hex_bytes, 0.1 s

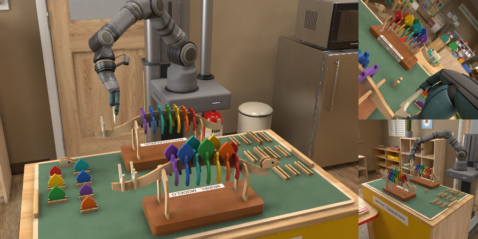R -201 439 1129, 0 100 0, 32 0 -95, 32, tips 12 8 105, 12 69 106, 5 37 56. Base. Camera 653, 0 39 92, 100 0 0

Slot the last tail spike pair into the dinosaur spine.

7FC7FF80C800800800C98800800800800800800800800800800800800
